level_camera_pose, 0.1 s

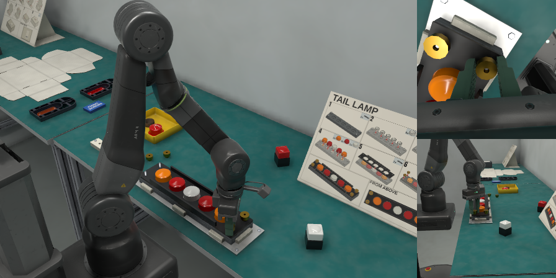R 41 848 844, 0 100 0, -20 0 -98, 25. Base. Camera 902, -1 55 83, 100 2 0
R510712461500600500480500402025 B500500500

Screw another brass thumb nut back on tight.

R510712461500600500439501421000
